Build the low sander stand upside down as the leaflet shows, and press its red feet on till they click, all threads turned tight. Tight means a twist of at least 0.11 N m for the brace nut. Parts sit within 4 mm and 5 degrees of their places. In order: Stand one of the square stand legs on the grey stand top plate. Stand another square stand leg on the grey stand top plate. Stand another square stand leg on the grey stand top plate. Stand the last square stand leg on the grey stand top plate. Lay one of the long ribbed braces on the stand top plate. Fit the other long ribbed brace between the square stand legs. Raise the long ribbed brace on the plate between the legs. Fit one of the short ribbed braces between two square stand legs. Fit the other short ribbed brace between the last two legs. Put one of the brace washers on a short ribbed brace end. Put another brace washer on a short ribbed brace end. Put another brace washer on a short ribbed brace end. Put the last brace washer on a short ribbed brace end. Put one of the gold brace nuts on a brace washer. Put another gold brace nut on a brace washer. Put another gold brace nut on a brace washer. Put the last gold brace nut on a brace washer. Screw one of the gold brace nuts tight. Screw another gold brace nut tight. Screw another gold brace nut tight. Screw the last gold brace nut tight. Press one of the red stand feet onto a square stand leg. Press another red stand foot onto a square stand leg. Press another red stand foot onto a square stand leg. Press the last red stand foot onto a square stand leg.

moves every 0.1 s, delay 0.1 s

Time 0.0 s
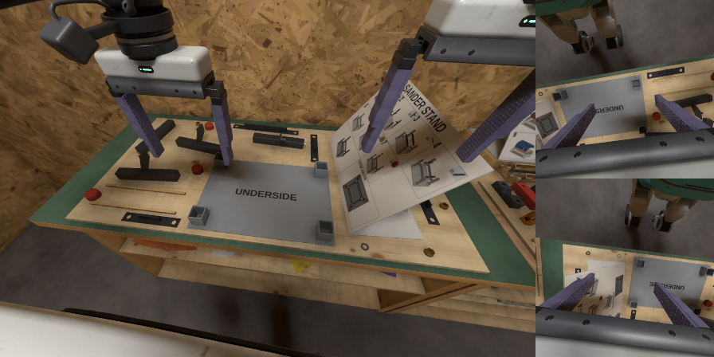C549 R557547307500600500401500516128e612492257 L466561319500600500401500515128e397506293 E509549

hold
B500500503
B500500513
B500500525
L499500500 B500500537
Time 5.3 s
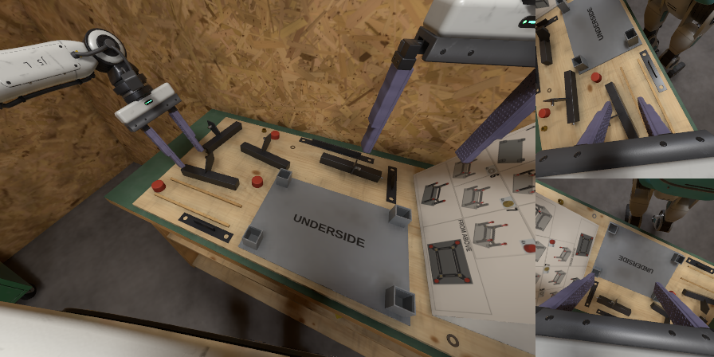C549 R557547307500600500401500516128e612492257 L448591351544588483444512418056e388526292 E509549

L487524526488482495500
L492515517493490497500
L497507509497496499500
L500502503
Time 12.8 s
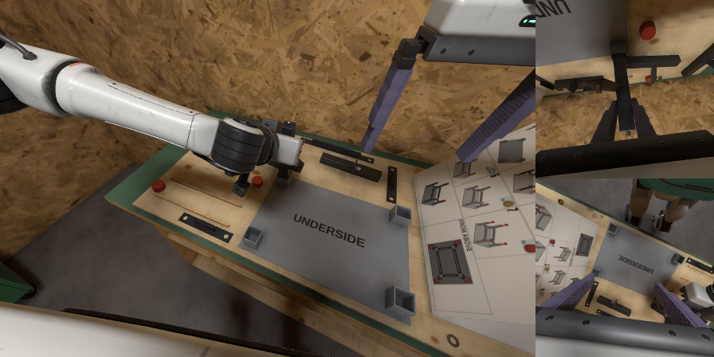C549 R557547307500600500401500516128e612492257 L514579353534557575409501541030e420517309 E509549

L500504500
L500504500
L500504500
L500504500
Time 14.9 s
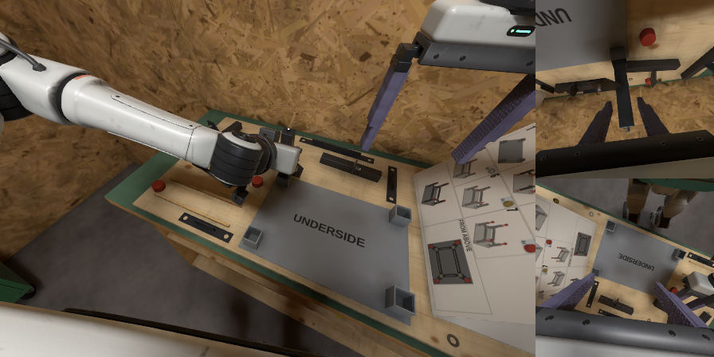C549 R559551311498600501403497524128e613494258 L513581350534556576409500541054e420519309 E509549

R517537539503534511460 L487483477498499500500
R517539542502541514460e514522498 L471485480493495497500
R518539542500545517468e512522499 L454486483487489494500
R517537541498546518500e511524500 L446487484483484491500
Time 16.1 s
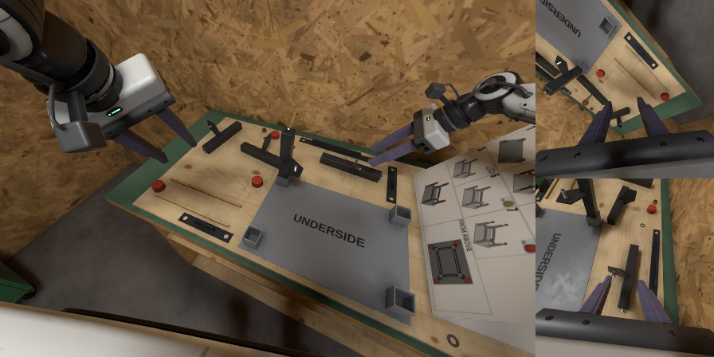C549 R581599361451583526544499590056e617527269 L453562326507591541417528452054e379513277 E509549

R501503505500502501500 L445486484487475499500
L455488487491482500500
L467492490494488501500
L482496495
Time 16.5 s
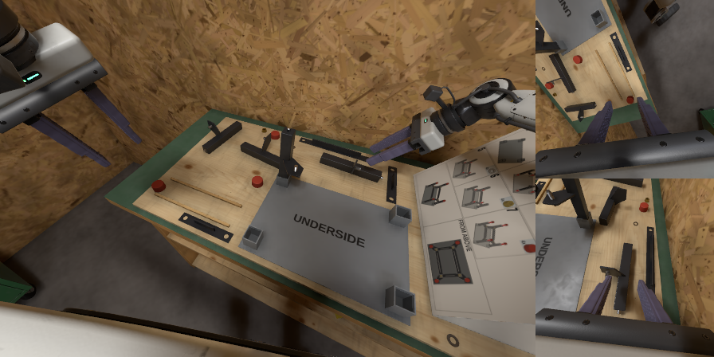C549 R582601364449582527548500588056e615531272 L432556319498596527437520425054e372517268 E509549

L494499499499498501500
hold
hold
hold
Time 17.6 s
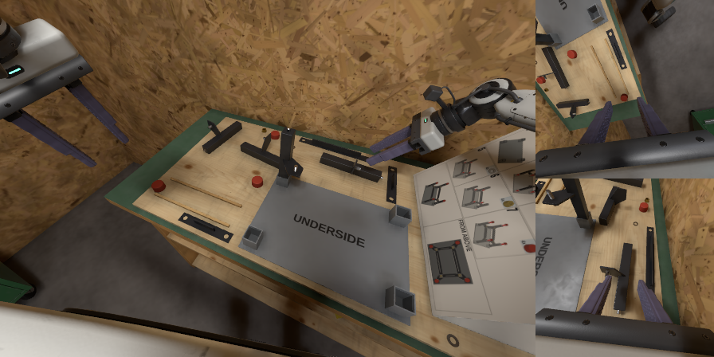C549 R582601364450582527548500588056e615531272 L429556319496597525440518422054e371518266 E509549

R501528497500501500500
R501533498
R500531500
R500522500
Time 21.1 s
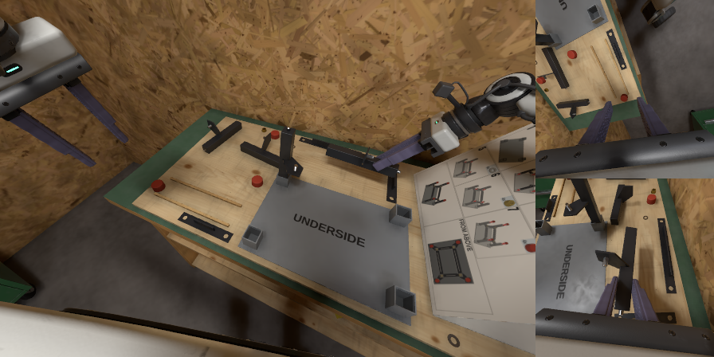C549 R580597351449584518555515582029e620525265 L429555318496597525440518422054e371518266 E509549

R493477445472514502500e506478486
R493476445470515501500e503478489
R493475445469516499500e502483491
R493476445468516496500e502489492
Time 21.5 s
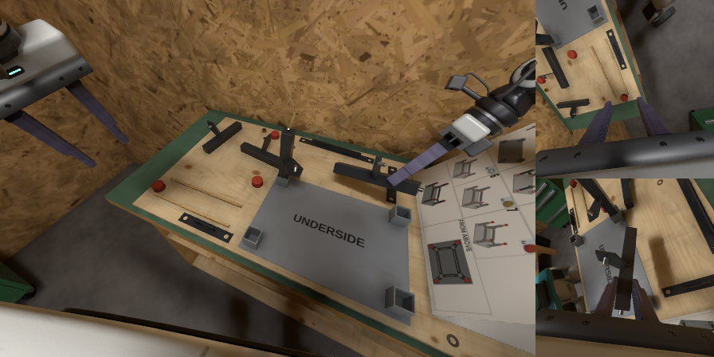C549 R577587324449585490571549550029e623516258 L429556318496597525440518422054e371518266 E509549

R493477446468516494500e502494495
R493478448468516491500e501494496
R494479449468515489500e498491499
R494481450469514487500e497489499
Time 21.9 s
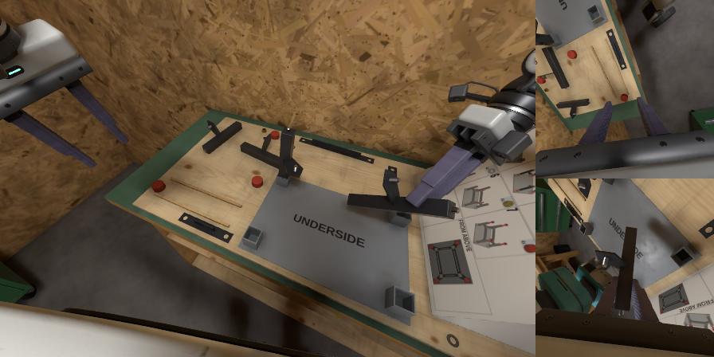C549 R574577301454580462585552505029e624512255 L429556318496597525440518422054e371518266 E509549

R494483451469513485500e497491499
R495486452470512483500e499499501
R495491455472511482500
R496496464477509484500
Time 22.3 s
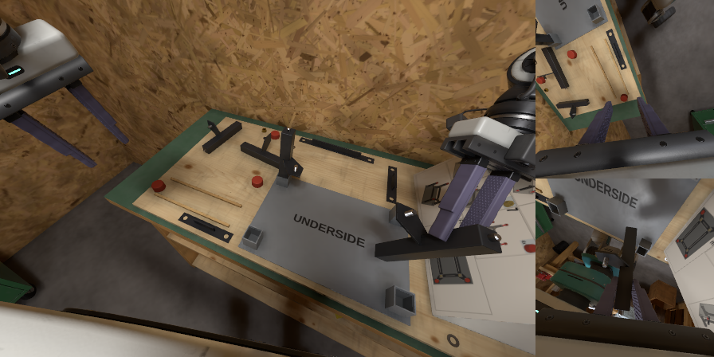C549 R572571279462567436592523469029e623508254 L429556318496597525440518422054e371518266 E509549

R497501474483506488500
R498501486491503493500e500504503
hold
hold
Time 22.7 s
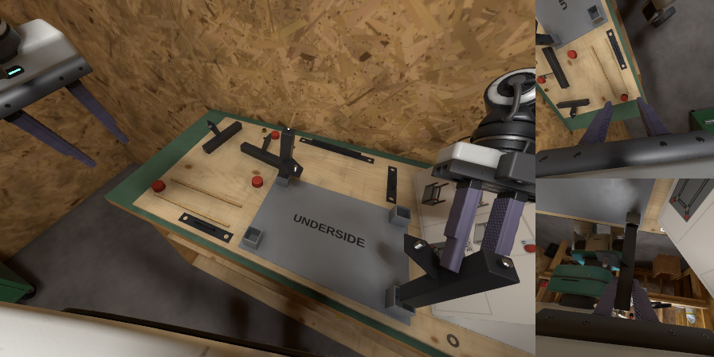C549 R570571269466558426591501459029e623509255 L429556318496597525440518422054e371518266 E509549

R500500500
R500500500499500500500
R500501499
R499503499499500500500
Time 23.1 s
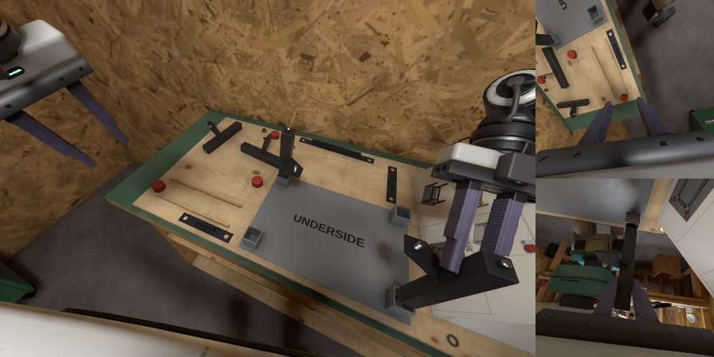C549 R570571269466557425591500459029e623509255 L429556318496597525440518422054e371518266 E509549

R498505500499501499500
R499505500
R500505500499500500500
R500505500
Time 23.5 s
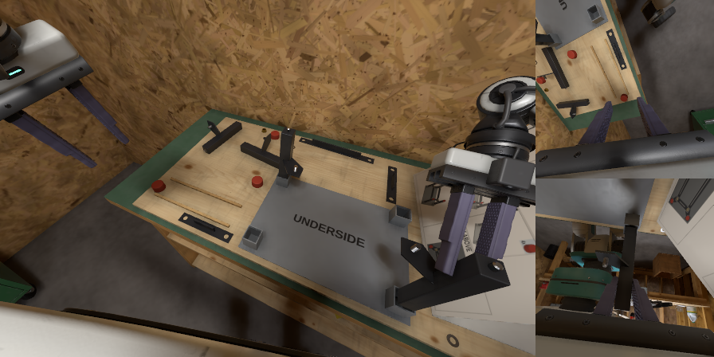C549 R570573269467557425591499459029e623510256 L429556318496597525440518422054e371518266 E509549

R500504500
R500504500
R500505500
R500505499
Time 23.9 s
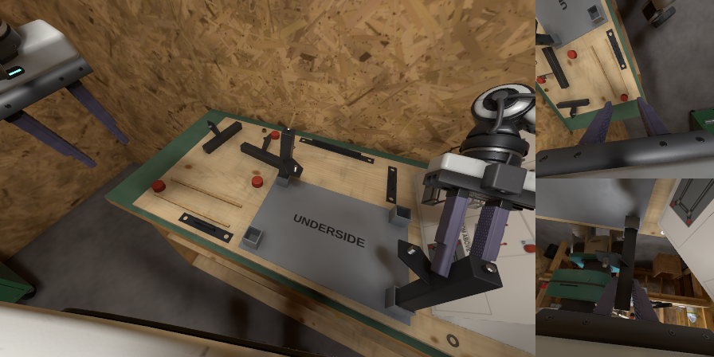C549 R570576269466557425591500459030e623511256 L429556318496597525440518422054e371518266 E509549

R500504500
R500504500
R500505500e501506501
R500505499e503508499
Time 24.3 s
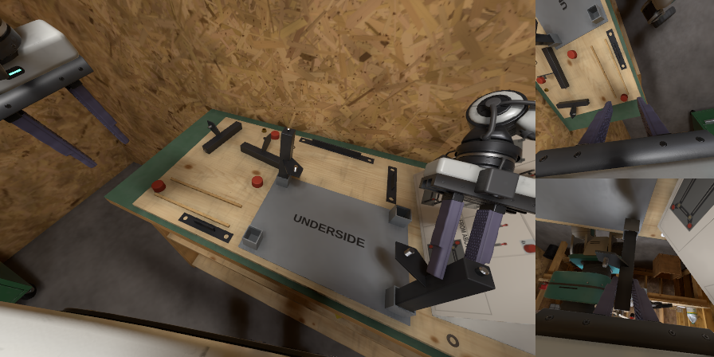C549 R570578269466557425591499459029e623512257 L429556318496597525440518422054e371518266 E509549

R500505499
R500504500
R500504500
R500505500
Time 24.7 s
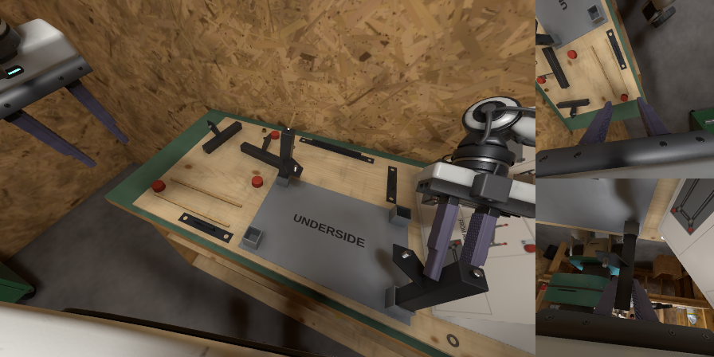C549 R570581269466557425591499459029e624514257 L429556318496597525440518422054e371518266 E509549

R500505500
R500504500
R500504499
R500505499
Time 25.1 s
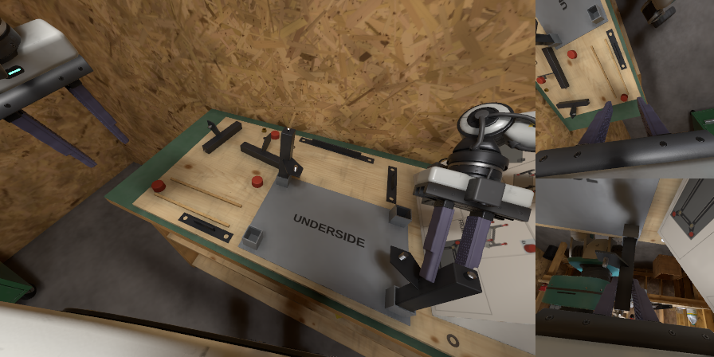C549 R570583269466557425591499459029e623515258 L429556318496597525440518422054e371518266 E509549

hold
R500503500
hold
hold
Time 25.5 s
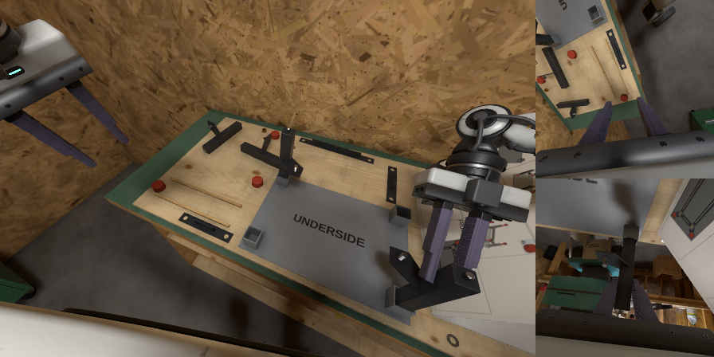C549 R570584269466557425591499459029e623516258 L429556318496597525440518422054e371518266 E509549

R500501499499500500500
R500501499499500500524
hold
hold
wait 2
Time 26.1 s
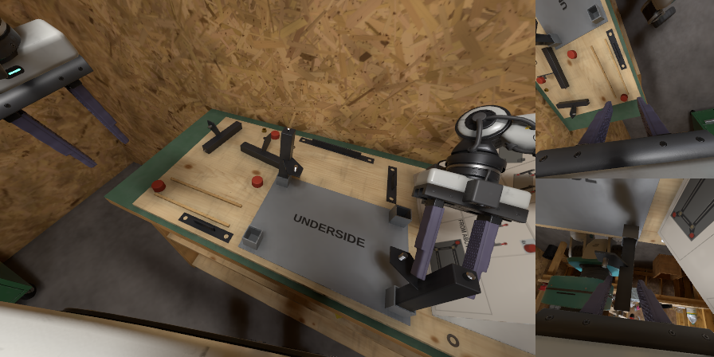C549 R570584269466556425591499459053e623516258 L429556318496597525440518422054e371518266 E509549

hold
R501498502 L501502502500499499503
R505491511 L504508515502495497500
R508485520501500500500 L507516529505490493500
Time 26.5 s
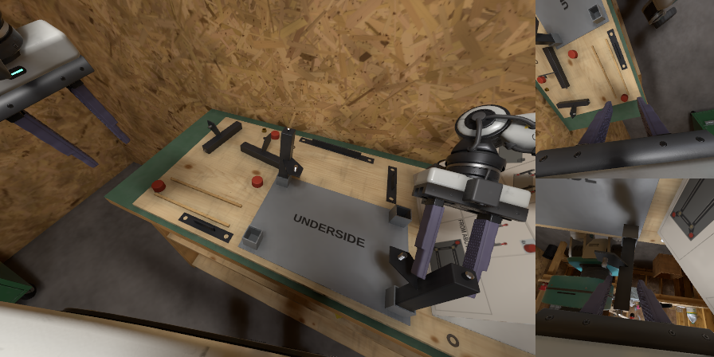C549 R570583270466556424591499459053e623516259 L429557320497597525441519421054e371519267 E509549

R510482525 L510523542508484488500
R511481523502499499500 L512526550510478483500e497509499
R514483517510498497500 L513527553511475478500e497509497
R517484511519497495500 L513527553511473474500
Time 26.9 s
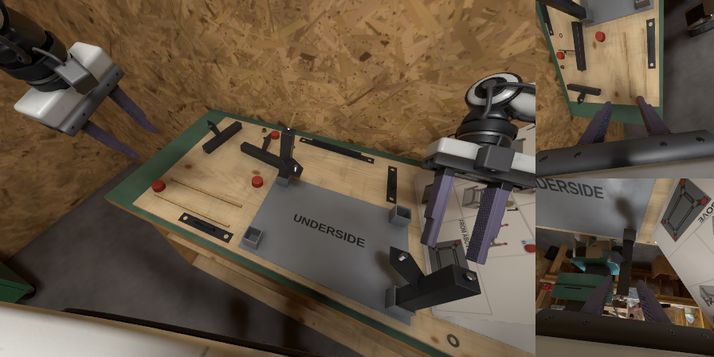C549 R574576279467558425591499459053e620514262 L433565336506593535465535413057e371521268 E509549

R517485508523496494500 L514527552510472470500
R515488508523496493500 L514527553509472467500
R513490508522495493500 L513526554507473465500
R513490507522495493500 L513526552506476464500
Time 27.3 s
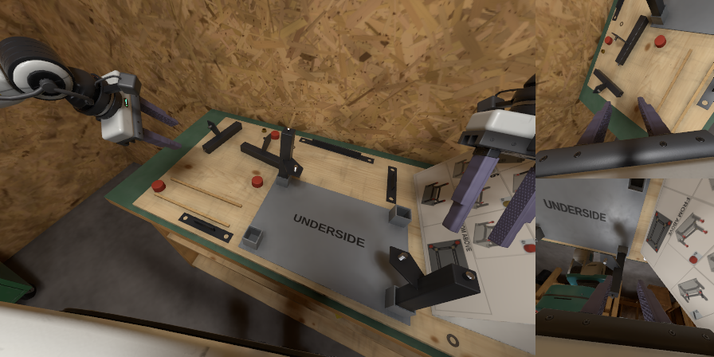C549 R582569284478584450594504466053e625507250 L440579362528578556529549418057e371527269 E509549

R513489507522495493500 L512526552504479465500
R513489507522494492500 L512525551502481466500e513512524
R513489508522494491500 L512525549501485468500e518513528
R513489507521495491500e509504471 L512523545500489472500
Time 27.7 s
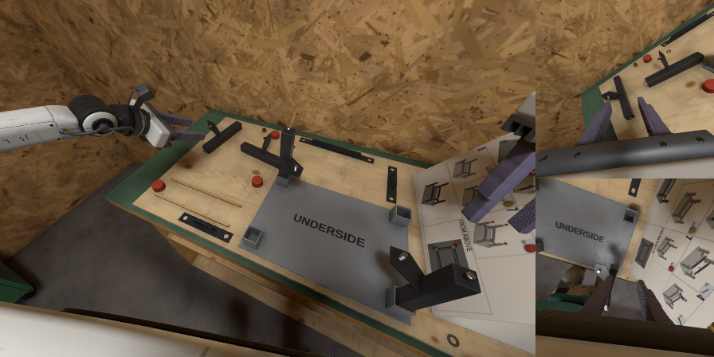C549 R587565287491597477596503474053e630506237 L445589383542559569569529433057e375532276 E509549

R514487508521494491500e503501485 L508517536500492480500e519516524
R515486508520494491500e508510476 L504511526501495488500e513524513
R514487506517496492500e506512479 L502510520500497492500
R512489505513497494500 L502508516500497494500
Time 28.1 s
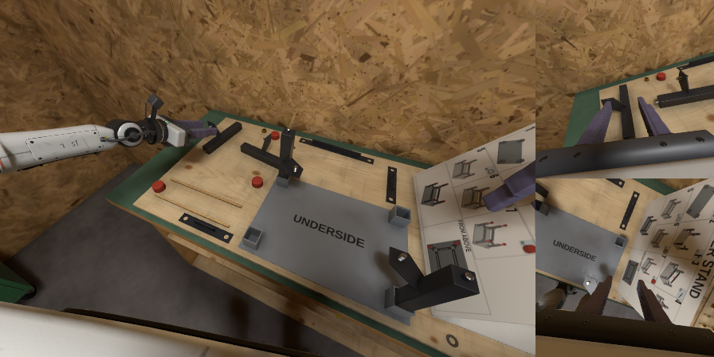C549 R594559290507599513598495483053e634509225 L450598399550545574582503443057e383540286 E509549

R507494504506498497500 L501505510
R502498501
R500500500500500500500
L499501500
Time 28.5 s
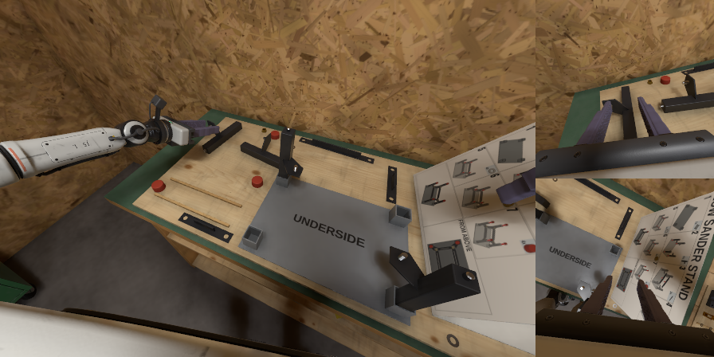C549 R597556292511597521599493485053e635512221 L451600402550543575583500444057e385547288 E509549

hold
hold
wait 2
L501514499500500499500
L502528498500501499500
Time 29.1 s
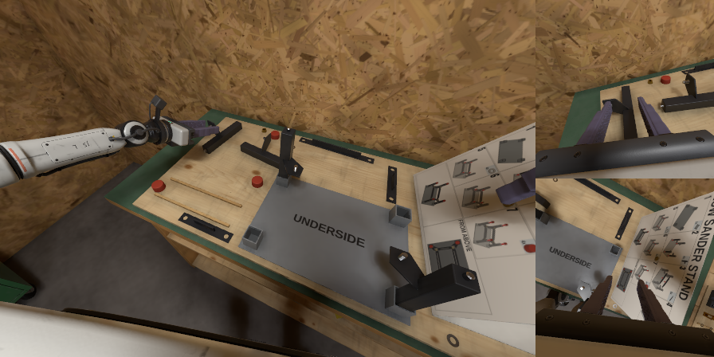C549 R597556292510597521599493485053e635512221 L450600402550543575583500444057e385547288 E509549

L501534499
L500531500
L500522500
L499512500
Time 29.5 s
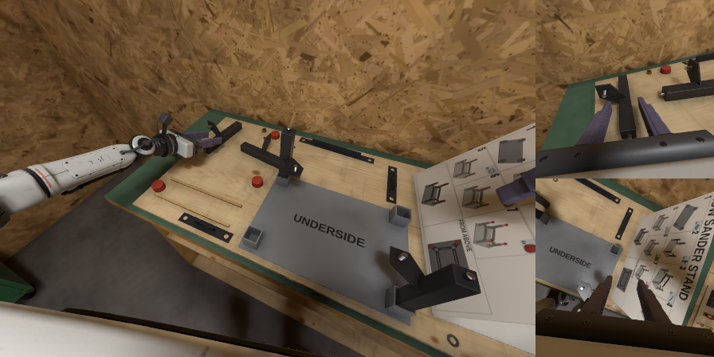C549 R597556292510597521599493485053e635512221 L451613402551542575583500444057e389560286 E509549

hold
L501501500
hold
L500500500500500500460
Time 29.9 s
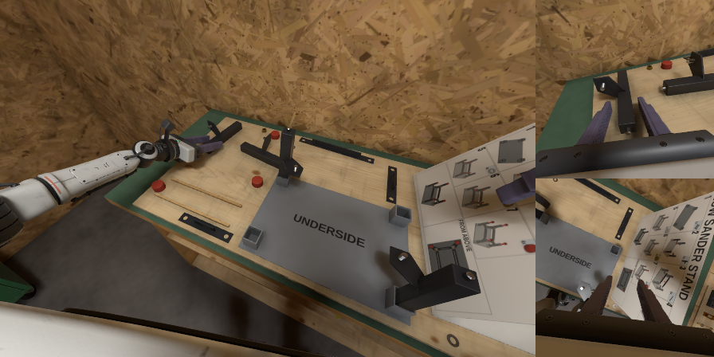C549 R597556292510597521599493485053e635512221 L451616402551542575583500444057e390564285 E509549

L500500500500500500460
L500500500500500500460
hold
hold
L500500500500500500463
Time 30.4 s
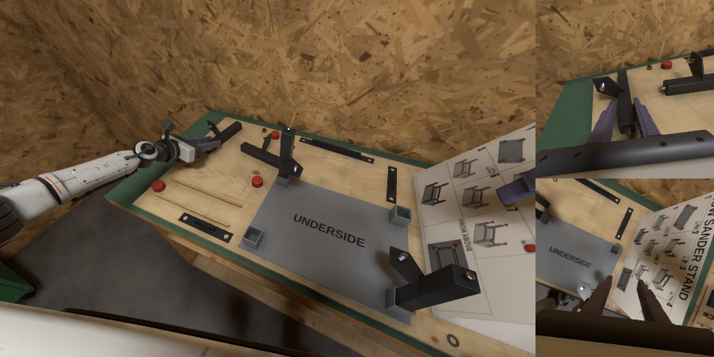C549 R597556292510597521599493485053e635512221 L451616402551542575583500444030e390564285 E509549

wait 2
L500499500
L500493500
L500484500
L500464501
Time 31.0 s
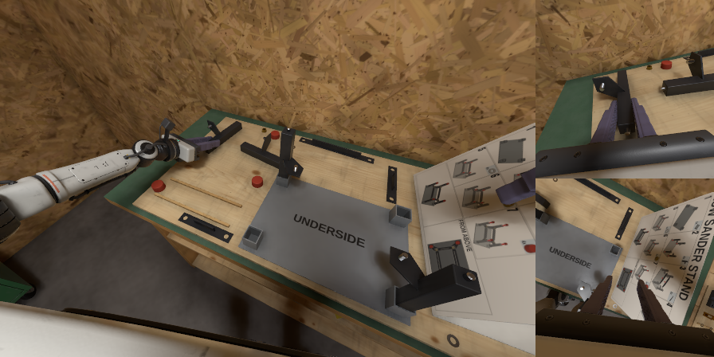C549 R597556292510597521599493485053e635512221 L451615402551543574583499444030e389562285 E509549

L500453500
L500467499
L501488499
hold
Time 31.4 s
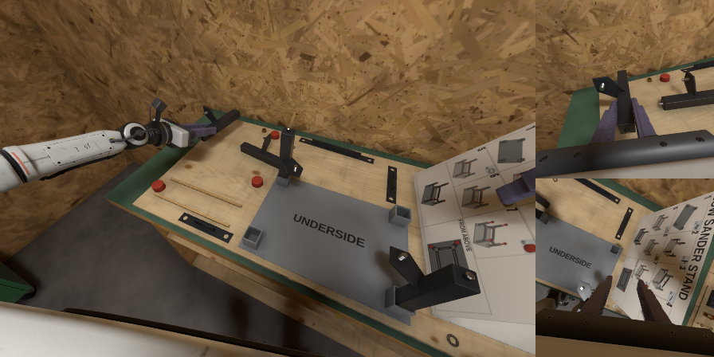C549 R597556292510597521599493485053e635512221 L450601402551543575583500444030e385549287 E509549

hold
hold
L501497500502500499500
L502497499501500500500
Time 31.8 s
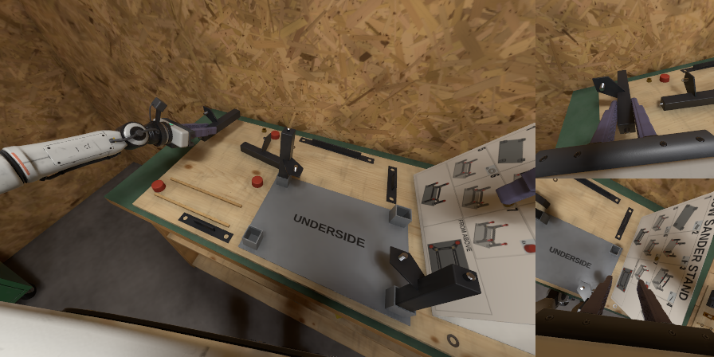C549 R597556292510597521599493485053e635512221 L450601402551543575583500444030e385549287 E509549

L502497496500500502500
L503494495501501504500
L503493494501501504500
Re500501500 L505494491500501504500e500478503
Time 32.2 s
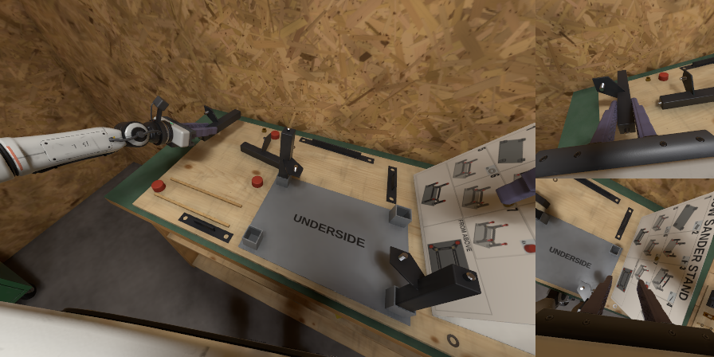C549 R597556292510597521599493485053e635512221 L451600401550545574582503443030e385544288 E509549

L505494491500501505500e498495497
L505494492501501505500e495507494
L509489484501502510500
L519481470501504519500
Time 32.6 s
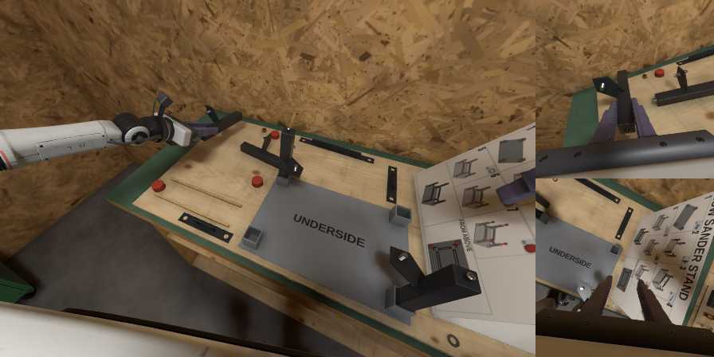C549 R597556292510597521599493485053e635512221 L453598396546550573580511442030e384540288 E509549

L523475462501506525500
L525474457499508526500
L526476454497510526500e509476513
L526477453496511526500e516473516
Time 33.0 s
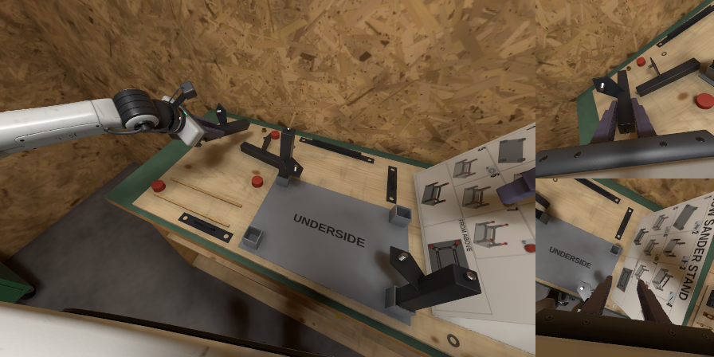C549 R597556292511597521599493485053e635512221 L463588379530567568566538434030e383536287 E509549

L525478452496511525500
L524479450494512525500
L523479449492512524500
L523480449491513523500
